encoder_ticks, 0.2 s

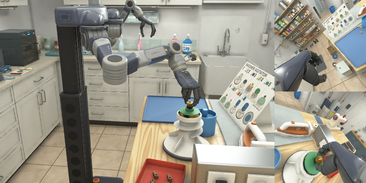R joints 57 77 -86 100 40 -96 90, 517 -334 223, 1 1 -100, 61 -79 0, 23, tips 15 28 124, 24 66 125, 7 67 125, -10 43 56, -22 42 51. L joints 104 73 -34 116 94 -110 5, 281 421 406, 0 0 -100, -100 0 0, 40, tips 15 -19 124, 21 -74 125, 4 -75 125, -12 -75 122, -27 -77 109. Torso joints 746. Base. Camera 399 -1359 635, -10 94 -34, 99 10 0
2701,2919,1067,3183,2505,952,3068,23,15,28,124,24,66,125,7,67,125,-10,43,56,-22,42,51,3228,2882,1656,3373,3117,800,2108,40,15,-19,124,21,-74,125,4,-75,125,-12,-75,122,-27,-77,109,746,0,0,2048

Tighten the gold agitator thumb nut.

2648,2921,1077,3141,2508,867,3168,25,15,27,124,24,68,125,7,69,125,-10,43,56,-21,41,51,3228,2884,1657,3373,3119,799,2109,40,15,-19,124,21,-73,125,4,-75,125,-12,-75,122,-27,-78,109,745,0,0,2048
